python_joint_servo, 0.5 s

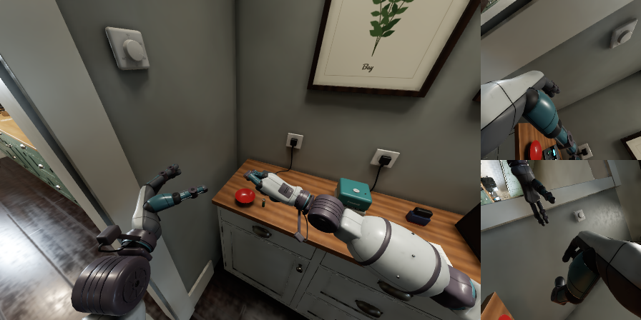R joints 13 55 -5 132 44 -3 -19, 615 -212 216, 87 29 -39, 16 60 78, 25, tips 24 27 133, 25 90 135, 8 54 93. L joints 21 -1 -12 143 15 -51 85, 585 9 310, 49 -87 8, -87 -49 4, 119, tips 21 13 152, 30 -130 154, 6 -130 154. Torso joints 490. Camera 194 -28 607, 80 -26 -54, -31 -95 0
right.servo_j([0.225, 0.963, -0.093, 2.312, 0.769, -0.059, -0.329])
right.gripper.move(0.025)
right.move_thumb(0.024, 0.027, 0.133)
right.move_index(0.025, 0.090, 0.135)
right.move_middle(0.008, 0.054, 0.093)
left.servo_j([0.362, -0.009, -0.207, 2.499, 0.262, -0.893, 1.477])
left.gripper.move(0.119)
left.move_thumb(0.021, 0.013, 0.152)
left.move_index(0.030, -0.130, 0.154)
left.move_middle(0.006, -0.130, 0.154)
torso.move(0.490)

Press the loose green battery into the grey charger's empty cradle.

right.servo_j([0.354, 1.049, -0.257, 2.310, 0.295, -0.330, -0.297])
right.move_index(0.024, 0.090, 0.135)
left.servo_j([0.360, -0.008, -0.206, 2.498, 0.264, -0.890, 1.477])
